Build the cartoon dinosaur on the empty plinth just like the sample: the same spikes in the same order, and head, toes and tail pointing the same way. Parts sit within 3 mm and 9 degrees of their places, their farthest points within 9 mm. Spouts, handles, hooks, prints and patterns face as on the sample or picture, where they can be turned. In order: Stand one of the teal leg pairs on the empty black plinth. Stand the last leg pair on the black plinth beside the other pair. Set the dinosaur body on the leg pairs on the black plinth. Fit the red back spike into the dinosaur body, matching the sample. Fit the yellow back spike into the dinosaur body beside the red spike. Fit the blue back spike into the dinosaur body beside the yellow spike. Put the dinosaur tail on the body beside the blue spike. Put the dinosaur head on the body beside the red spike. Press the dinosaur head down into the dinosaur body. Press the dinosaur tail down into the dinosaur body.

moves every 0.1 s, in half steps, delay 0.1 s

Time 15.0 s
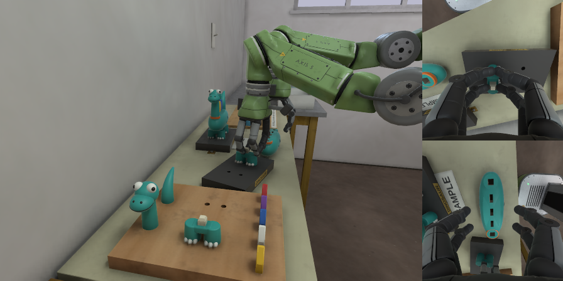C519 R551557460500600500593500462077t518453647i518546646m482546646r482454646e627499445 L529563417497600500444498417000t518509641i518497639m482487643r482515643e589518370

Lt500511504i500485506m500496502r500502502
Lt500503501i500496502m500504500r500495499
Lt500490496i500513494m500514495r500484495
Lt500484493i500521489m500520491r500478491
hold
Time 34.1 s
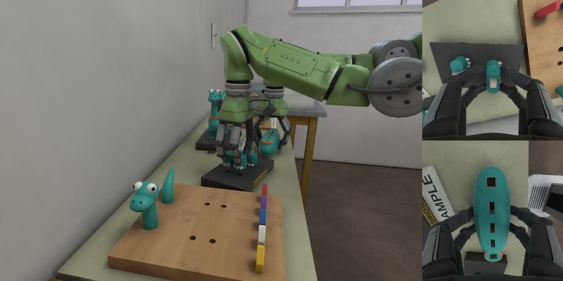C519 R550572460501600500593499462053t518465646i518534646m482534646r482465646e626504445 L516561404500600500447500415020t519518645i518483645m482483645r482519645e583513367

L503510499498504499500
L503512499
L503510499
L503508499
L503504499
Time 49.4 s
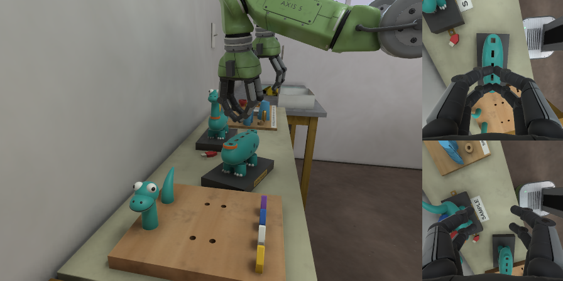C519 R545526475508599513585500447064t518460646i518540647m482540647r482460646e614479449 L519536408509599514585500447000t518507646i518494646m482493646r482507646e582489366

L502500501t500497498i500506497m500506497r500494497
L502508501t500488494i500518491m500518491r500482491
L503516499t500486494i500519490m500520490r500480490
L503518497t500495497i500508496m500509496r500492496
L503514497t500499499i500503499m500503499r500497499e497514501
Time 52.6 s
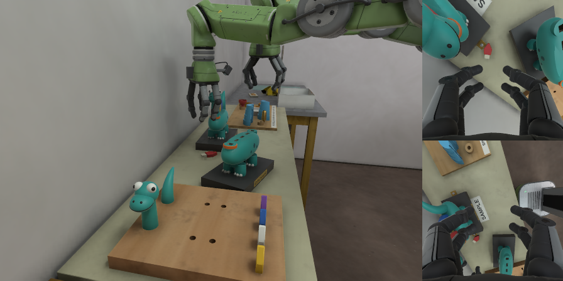C519 R545526475508599513585500447064t518460646i518540647m482540647r482460646e614479449 L496544440500600499548500412035t518525647i518474647m482475647r482525647e558481393

hold
R502504501 L503502499
R503516499e496512501 L503514499e497516501
R503530499e496530501 L503530497e497532501
R503544497e494546500 L503544497e496546501
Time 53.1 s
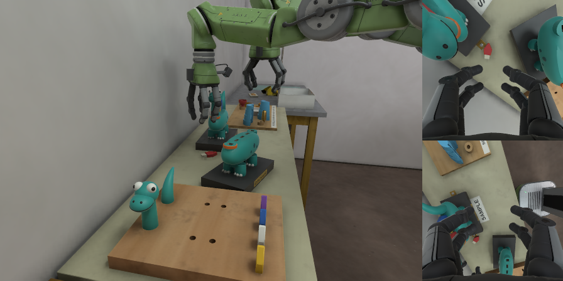C519 R545530475508599513585500447064t518460646i518540647m482540647r482460646e614482449 L496548439500600500548500412035t518525647i518474647m482475647r482525647e558485393

R501552498e496552501 L503552499e495548502
R501560498e496556501 L503560499e495550502
R503554499e496552501 L503554499e497548503
R504544499e496548501 L503544499e497546501
R503540499e495544502 L503538499e497544501
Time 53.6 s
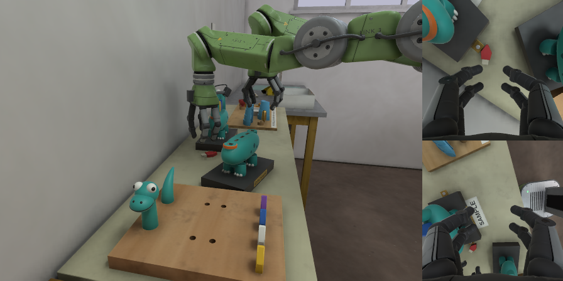C519 R545543475508599513585500447064t518460646i518540647m482540647r482460646e614493449 L496561440500600500548500412035t518525647i518474647m482475647r482525647e558496393

R503532499e493538502 L503532499e497538501
R503518499e493522502 L503518499e497524501
hold
L503498497
hold
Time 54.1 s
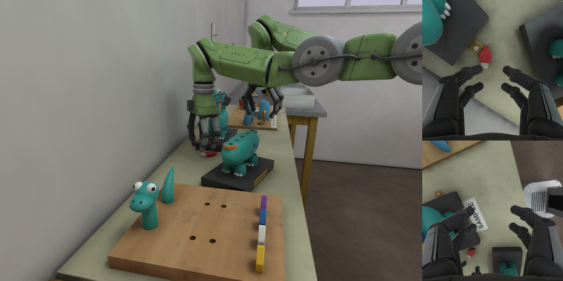C519 R545549475508599513585500447064t518460646i518540647m482540647r482460646e614501449 L496566440500600500548500412035t518525647i518474647m482475647r482525647e558504393

R503500499
hold
L501506503
L501514509
L502520511
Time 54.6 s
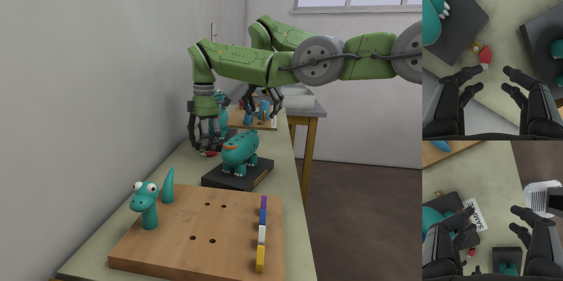C519 R545549475508599513585500447064t518460646i518540647m482540647r482460646e614501449 L496568440500600500548500412035t518525647i518474647m482475647r482525647e558504394

L504520514
L502518511
L503512510
L502512507
L502510507
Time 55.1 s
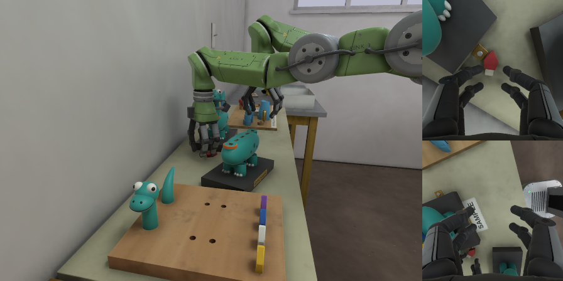C519 R545549475508599513585500447064t518460646i518540647m482540647r482460646e614501449 L496572443500600500548500412035t518525647i518474647m482475647r482525647e557503396

L502512505
L504516501
L503512499
L503506497
hold
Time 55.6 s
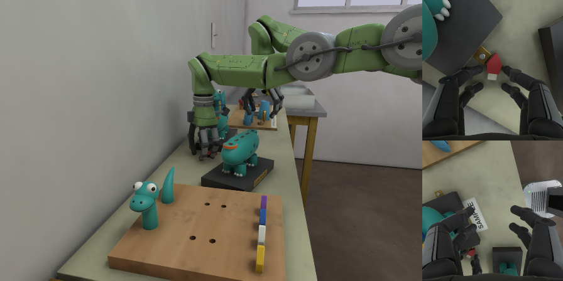C519 R545549475508599513585500447064t518460646i518540647m482540647r482460646e614501449 L495576445500600500548500412034t518525647i518475647m482475647r482525647e556502397

L504502495501500498500t500498500i500501500m500501500r500499500
Lt500494500i500505500m500506500r500495500
hold
Lt500495500i500505500m500506500r500495500
Lt500497499i500503499m500503499r500497499
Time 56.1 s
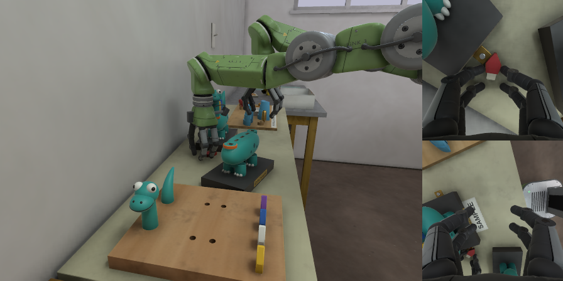C519 R545549475508599513585500447064t518460646i518540647m482540647r482460646e614501449 L495576445500600500548500412025t518520647i518479647m482479647r482521647e556502397

Lt500494498i500508498m500508498r500492498
Lt500494497i500509497m500508497r500492497
Lt500494498i500509497
Lm500504499
Li500509498
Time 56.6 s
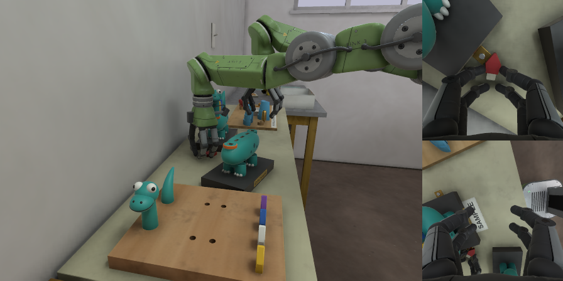C519 R545549475508599513585500447064t518460646i518540647m482540647r482460646e614501449 L495576444500600500548500412022t518518646i518481646m482488644r482513644e556502397

Lm500501500r500499500
hold
L503496497
L505492493
L504482489i500507498m500499501r500501501
L503472484t500496499i500505498m500496501r500503501
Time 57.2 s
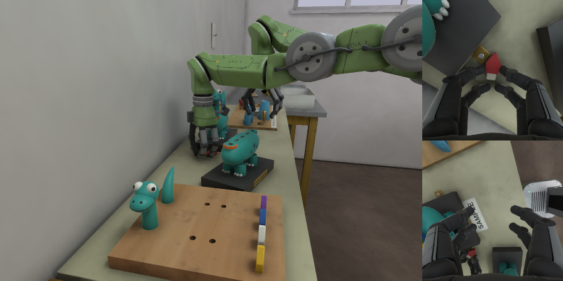C519 R545549475508599513585500447064t518460646i518540647m482540647r482460646e614501449 L496574444500600500548500412022t518518646i518481647m482489644r482512644e556503396

L504468482m500497501r500503501
L504472482
L503474484
L503476486
L503482491
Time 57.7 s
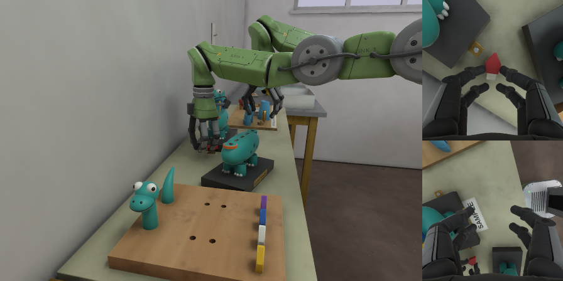C519 R545549475508599513585500447064t518460646i518540647m482540647r482460646e614501449 L496568440500600500548500412022t518519647i518481646m482486645r482515645e558504393

hold
L503496497
hold
hold
R503494499 L503494499
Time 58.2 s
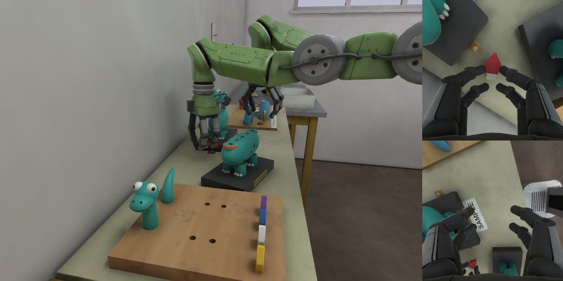C519 R545549475508599513585500447064t518460646i518540647m482540647r482460646e614501449 L496566439500600500548500412022t518519647i518481646m482486645r482515645e558503393

R503482499e496484501 L503480499e497484501
R503464499e493466502 L503464499e497470501
R503450499e493454502 L503450499e497456501
R503448499e493452502 L505448498e497452501
R503448499e493452502 L503448497e497450501
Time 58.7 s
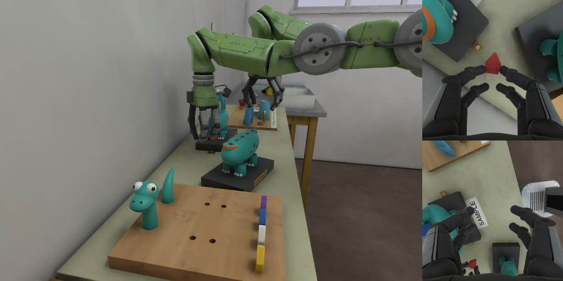C519 R545540475508599513585500447064t518460646i518540647m482540647r482460646e614492449 L496557439500600500548500412022t518519647i518480646m482486645r482515645e558496393

R503454499e493454502 L503454499e497452501
R503456499e496456501 L503456499e497452501
R503458499e496458501 L503456499e497452501
R503464499e496462501 L503462499e497456501
R503478499e496476501 L503478499e497470501
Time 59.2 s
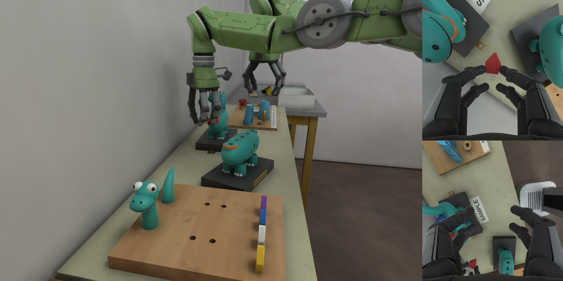C519 R545528475508599513585500447064t518460646i518540647m482540647r482460646e614481449 L496546439500600500548500412022t518519647i518480646m482486645r482515645e558484393

hold
hold
hold
hold
L504494495
